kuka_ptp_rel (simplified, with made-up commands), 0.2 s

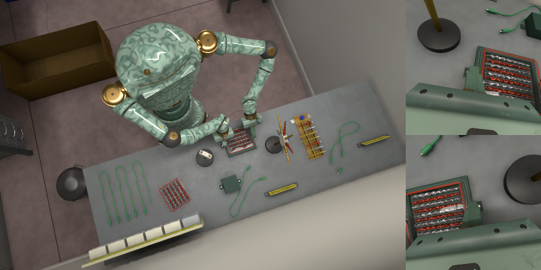R joints 86 -16 -114 68 84 -89 -44, 492 112 29, 45 -11 -89, -23 -97 0, 0. L joints 84 62 -118 109 13 -40 -79, 531 290 29, 71 -18 -68, -24 -97 0, 0. Torso joints 302. Base. Camera 605 -121 1463, -16 11 -98, 54 84 1

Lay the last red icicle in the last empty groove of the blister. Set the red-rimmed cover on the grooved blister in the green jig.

R: PTP_REL {A1 -0.43, A2 -0.20, A3 -0.15, A4 -0.54, A5 -0.31, A6 0.27, A7 -0.21}
L: PTP_REL {A1 -0.38, A2 -0.25, A3 0.12, A4 -0.52, A5 -0.42, A6 0.28, A7 0.23}
